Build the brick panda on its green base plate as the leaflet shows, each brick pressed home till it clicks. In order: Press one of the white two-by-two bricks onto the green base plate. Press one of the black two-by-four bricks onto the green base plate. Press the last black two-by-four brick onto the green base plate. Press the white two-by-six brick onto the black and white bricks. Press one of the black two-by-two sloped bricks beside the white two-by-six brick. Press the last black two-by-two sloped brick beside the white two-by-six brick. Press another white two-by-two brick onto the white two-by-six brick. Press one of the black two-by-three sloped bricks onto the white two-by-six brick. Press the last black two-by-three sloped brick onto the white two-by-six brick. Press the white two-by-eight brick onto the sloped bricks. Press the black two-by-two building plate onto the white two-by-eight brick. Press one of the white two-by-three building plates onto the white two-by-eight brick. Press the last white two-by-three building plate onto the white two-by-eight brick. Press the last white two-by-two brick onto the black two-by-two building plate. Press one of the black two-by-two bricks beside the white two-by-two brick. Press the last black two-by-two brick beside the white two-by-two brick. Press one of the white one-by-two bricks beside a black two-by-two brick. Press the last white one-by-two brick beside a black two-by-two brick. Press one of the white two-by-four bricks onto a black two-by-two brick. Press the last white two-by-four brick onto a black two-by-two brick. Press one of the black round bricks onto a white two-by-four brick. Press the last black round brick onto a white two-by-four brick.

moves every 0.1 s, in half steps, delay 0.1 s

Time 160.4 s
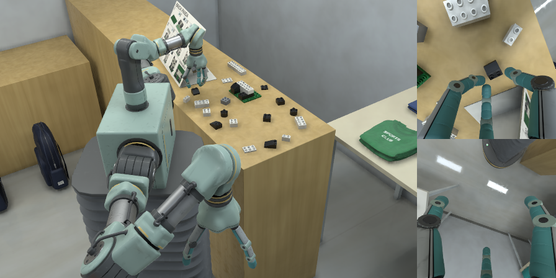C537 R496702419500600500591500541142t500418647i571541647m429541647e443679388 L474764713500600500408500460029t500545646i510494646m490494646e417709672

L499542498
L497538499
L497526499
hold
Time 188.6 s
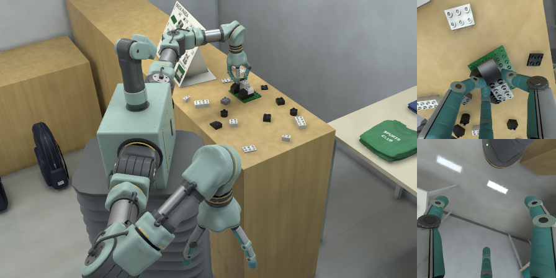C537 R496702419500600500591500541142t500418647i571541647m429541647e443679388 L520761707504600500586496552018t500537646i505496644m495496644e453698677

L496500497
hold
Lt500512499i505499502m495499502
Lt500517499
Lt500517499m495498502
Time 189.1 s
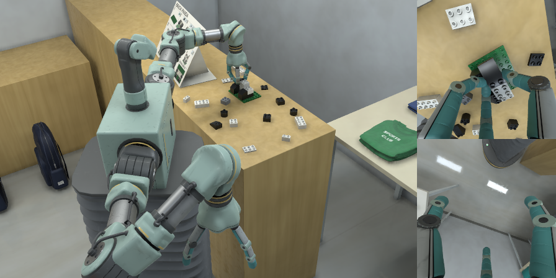C537 R496702419500600500591500541142t500418647i571541647m429541647e443679388 L519761707504600500585497552022t500542646i507496645m494496645e453698677

Lt500508500
Lt500496501i503498502m495497503
Lt500492501i505497503m493496504
Lt500492500i506496503m491495504
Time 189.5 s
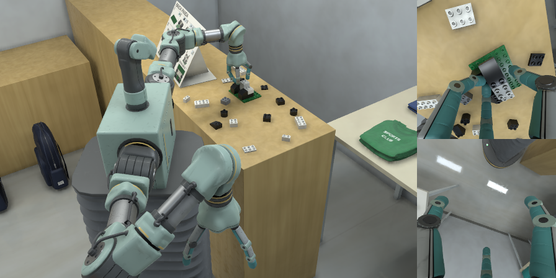C537 R496702419500600500591500541142t500418647i571541647m429541647e443679388 L519761707504600500586497552031t500551646i509495646m492495646e453698677

Li507495504m490494504
Lt500498500m489495504
Lm500501500
Li506495503m506503497
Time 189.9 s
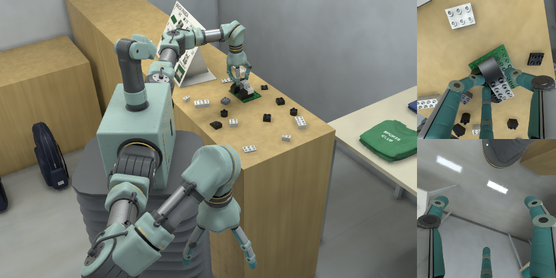C537 R496702418500600500591500541142t500418647i571541647m429541647e443679388 L519761707504600500586497552036t500545646i510494647m482490650e454698677

Lm508504497
hold
hold
L495474498500506500500
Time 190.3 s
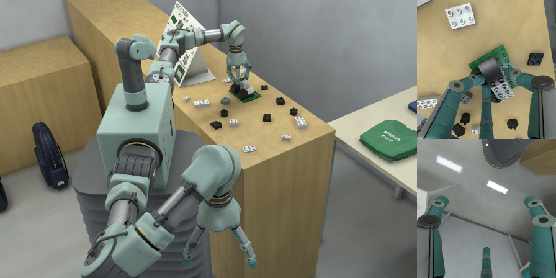C537 R496702419500600500591500541142t500418647i571541647m429541647e443679388 L519761707504600500586497552030t500545646i510494647m489494647e454698677

L492450493500514500500i505495502
L487440473500536500500i502498501
L483454452500556500500i497502499
L478476435500576500500i496504498
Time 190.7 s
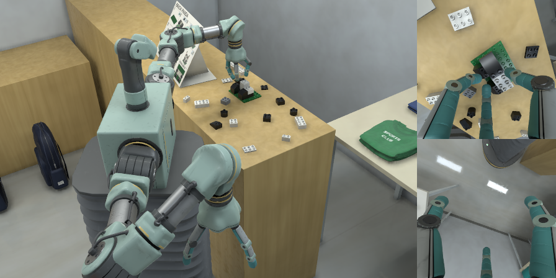C537 R496702419500600500591500541142t500418647i571541647m429541647e443679388 L518754705504600500591497541034t500545646i515490649m490494647e452697677

L474492428501588502500i496503498
L475502425501594502500
L475506425501596502500
L475508427498594501500i499501500e475496500
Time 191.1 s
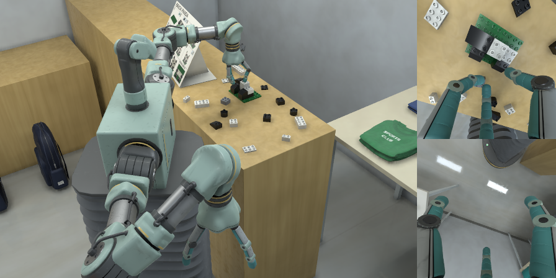C537 R496702419500600500591500541142t500418647i571541647m429541647e443679388 L514753693502600499600497491030t500545646i511493647m490494647e445694677

L475508425498594501500
L475508425500594500500
L475510425500596500500
L475510425501596502500
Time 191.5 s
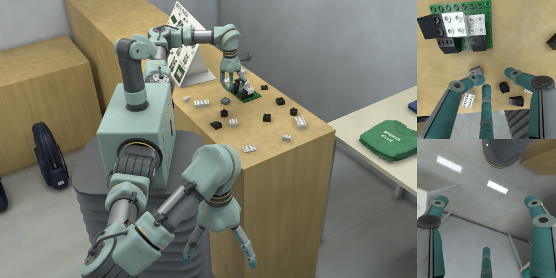C537 R496702419500600500591500541142t500418647i571541647m429541647e443679388 L510755680501600498579498439030t500545646i510494647m490494647e440693677

L475510425501596502500
L475508427500594500500e490496499
L475510427500594500500e493500499
L475510427500594500500
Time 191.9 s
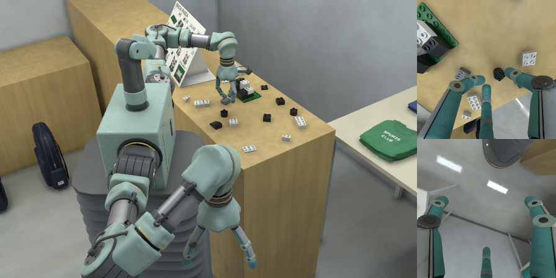C537 R496702419500600500591500541142t500418647i571541647m429541647e443679388 L506757668499600499534499406030t500545646i510494647m490494647e438691677

L475510425502596499500
L473510426500596500500
L474510428500596500500
L477510433499594498500
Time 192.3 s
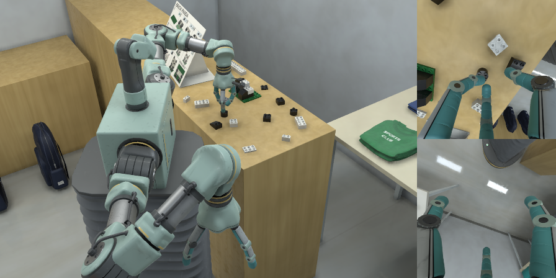C537 R496702419500600500591500541142t500418647i571541647m429541647e443679388 L502759655499600500478500403030t500545646i510494647m490494647e437690677

L481512440499592498500e505504502
L482514451499584498500
L485516460500574500500
L489516472500556500500
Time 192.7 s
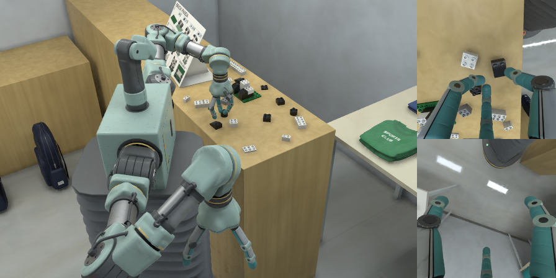C537 R496702418500600500591500541142t500418647i571541647m429541647e443679388 L499761645500600500431500427030t500545646i510494647m490494647e437690677

L492518482500540500500
L494512489500522500500
hold
hold
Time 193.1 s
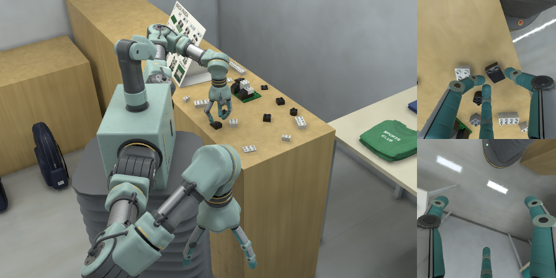C537 R496702419500600500591500541142t500418647i571541647m429541647e443679388 L498764642500600500416500445030t500545646i510494647m490494647e439690677

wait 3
L498500501
L499500503
hold
hold
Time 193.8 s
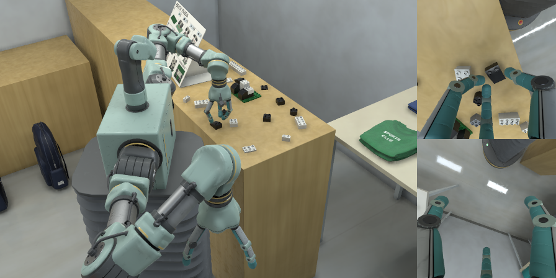C537 R496702419500600500591500541142t500418647i571541647m429541647e443679388 L498764642500600500416500445030t500545646i510494647m490494647e439690677

hold
L496512500
L496526500500502500500
L496536500
L497534499
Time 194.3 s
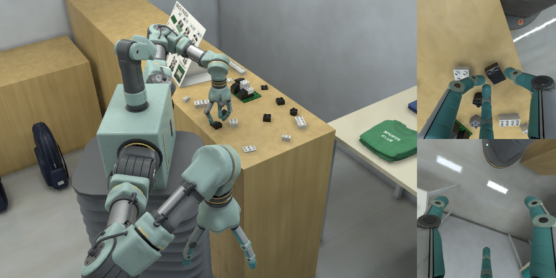C537 R496702419500600500591500541142t500418647i571541647m429541647e443679388 L498766642500600500416500446030t500545646i510494647m490494647e439690677

L497522499
L497512499
hold
hold
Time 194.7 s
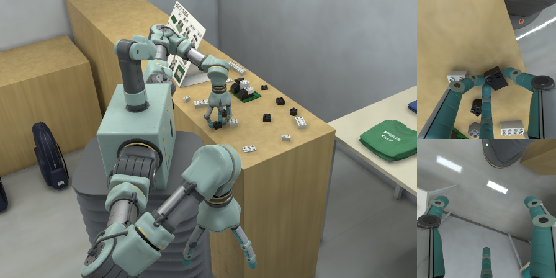C537 R496702419500600500591500541142t500418647i571541647m429541647e443679388 L498771642500600500416500446030t500545646i510494647m490494647e441691677

hold
Lt500497501
Lt500489501
Lt500489501
Lt500488500
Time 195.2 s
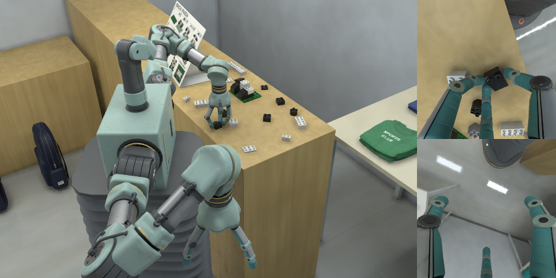C537 R496702419500600500591500541142t500418647i571541647m429541647e443679388 L498771642500600500416500446027t500541647i510494647m490494647e441691677

Lt500493497i488508493m511508493
Lt500485494i478515484m522515484
Lt500478490i471519475m528519476
L498494501500498500500t500475491i476516479m523515481
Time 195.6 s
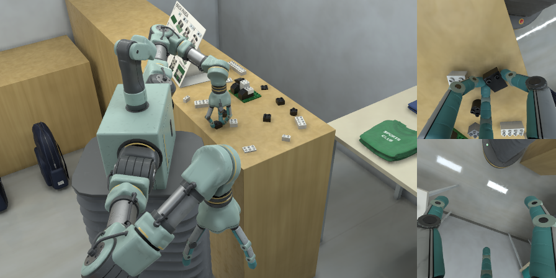C537 R496702419500600500591500541142t500418647i571541647m429541647e443679388 L498771642500600500416500446019t500538647i506495645m494495645e441691677

L499476503500488500500i476515480m525515480
L502456508500476500500
L509448520499454498500
L516452532500434500500
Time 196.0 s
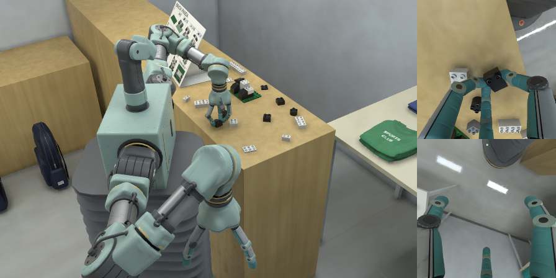C537 R496702419500600500591500541142t500418647i571541647m429541647e443679388 L498768643500600500419500441018t500537646i505496645m495496645e440691677

L523462546500418500500e494504501
L530470554500410500500e505512502
L532478558500408500500
L531480560500406500500
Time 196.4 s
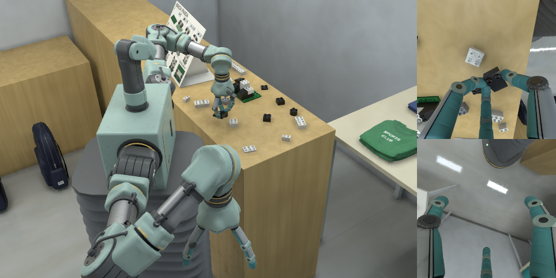C537 R496702418500600500591500541142t500418647i571541647m429541647e443679388 L503761651500600500457500410018t500537646i505496645m495496645e439691677

L531484560500406500500
L531482560500406500500
L531484560502408499500
L531482560502408499500
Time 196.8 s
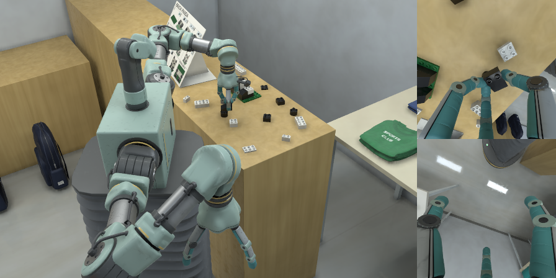C537 R496702419500600500591500541142t500418647i571541647m429541647e443679388 L508758661499600499512499401018t500537646i505496645m495496645e441692677

L531484560502408499500
L530484559500406500500e526514502
L530484559500406500500e529520502
L530482559500406500500e530520501
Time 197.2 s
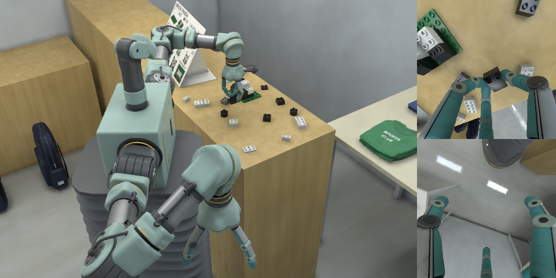C537 R496702419500600500591500541142t500418647i571541647m429541647e443679388 L513756670499600500556500417018t500537646i505496645m495496645e444693677

L533482560502408499500e536514499
L531482560502408499500
L530484559502408499500
L529486557500406500500
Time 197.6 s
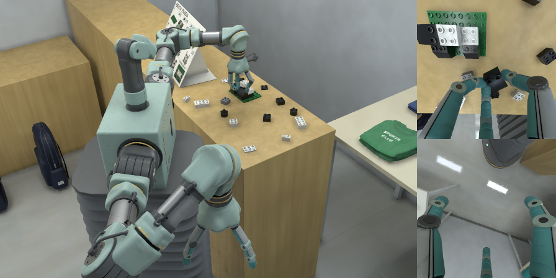C537 R496702419500600500591500541142t500418647i571541647m429541647e443679388 L519754681500600500591500460018t500537646i505496645m495496645e449696677

L526488552500408500500
L522492545500410500500
L519496538502418499500
L516500530502430499500
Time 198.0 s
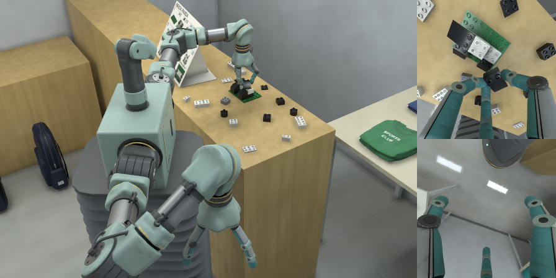C537 R496702419500600500591500541142t500418647i571541647m429541647e443679388 L524752690500600499599500513018t500537646i505496645m495496645e455697677

L511506524502446499500
L507510517500462500500
hold
L501502502500492500500
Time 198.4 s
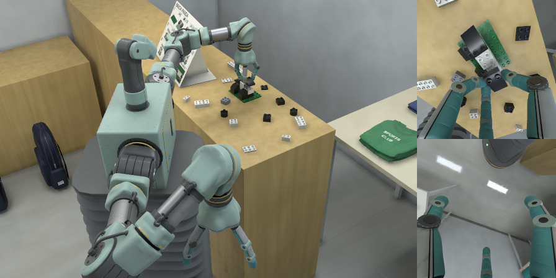C537 R496702419500600500591500541142t500418647i571541647m429541647e443679388 L527753695500600500588500548018t500537646i505496645m495496645e459698677

L498498501502498499500
hold
hold
L498502496501500497500
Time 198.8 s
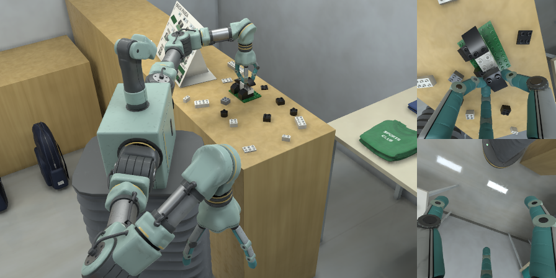C537 R496702419500600500591500541142t500418647i571541647m429541647e443679388 L527754695500600500586500551018t500537646i505496645m495496645e459698677

L497506495502498495500
L497518495
L496526497
L497526499
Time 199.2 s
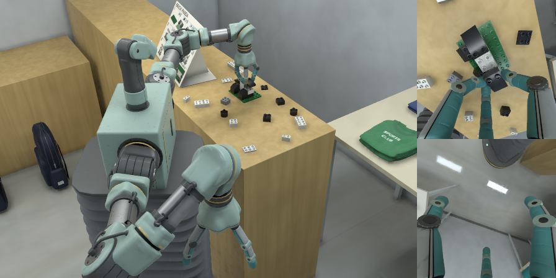C537 R496702419500600500591500541142t500418647i571541647m429541647e443679388 L527756695502600501585498552018t500537646i505496645m495496645e458698677

L498518501
L498510501
L497506499
L497504499
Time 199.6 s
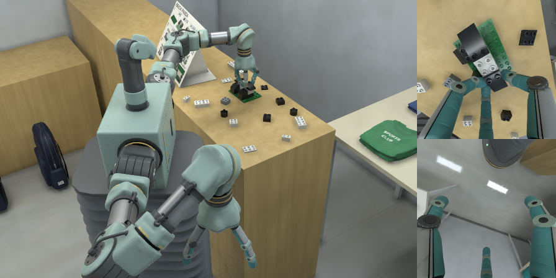C537 R496702419500600500591500541142t500418647i571541647m429541647e443679388 L527759695502600500585498552018t500537646i505496645m495496645e458698677

hold
Li475516479
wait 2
L497506499
L497512499499500503500
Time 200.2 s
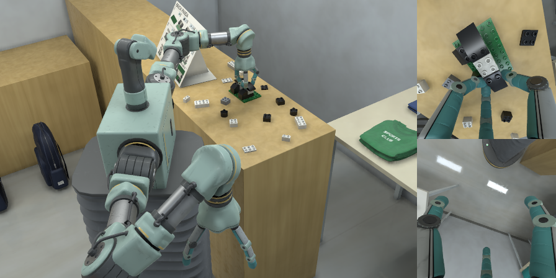C537 R496702419500600500591500541142t500418647i571541647m429541647e443679388 L527760695503600501585497552018t500537646i505496645m495496645e457699677

L497518499
L497522499498502505500
hold
hold
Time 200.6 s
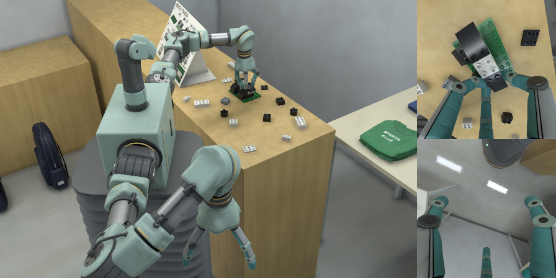C537 R495702418500600500591500541142t500418647i571541647m429541647e443679388 L527761695502600501586498552018t500537646i505496645m495496645e458699677

L495508498498500501500
L494500497499500498500
L494498497
hold
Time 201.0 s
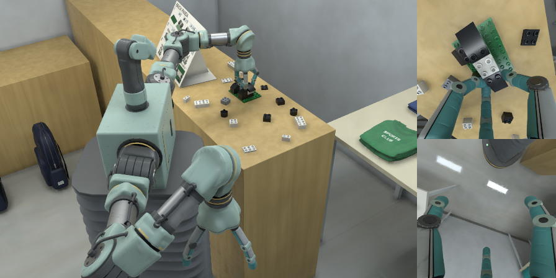C537 R496702418500600500591500541142t500418647i571541647m429541647e443679388 L527761695503600501586497552018t500538646i505496645m495496645e458699677

hold
hold
hold
Lt500510500i505499502m495498502
Lt500517499i505498502
